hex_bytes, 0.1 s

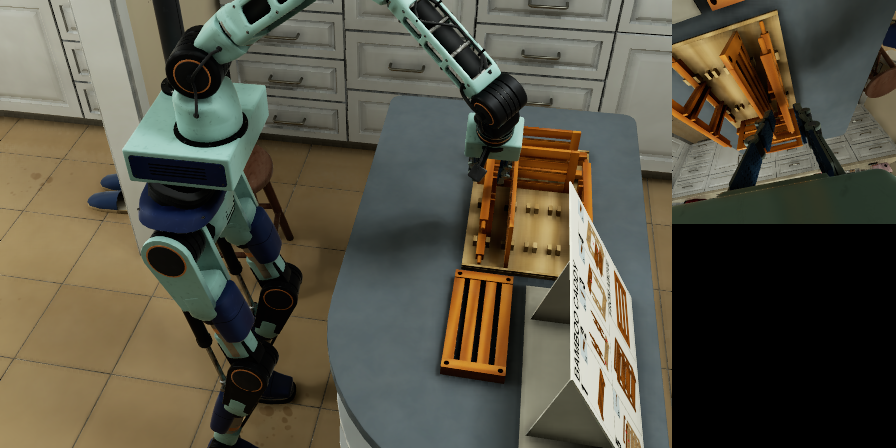R 257 961 1207, 9 88 46, -98 -1 20, 35. Base. Camera 1130, -2 67 74, 100 4 0

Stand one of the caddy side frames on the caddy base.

8037FE80A800800800BFF800800800
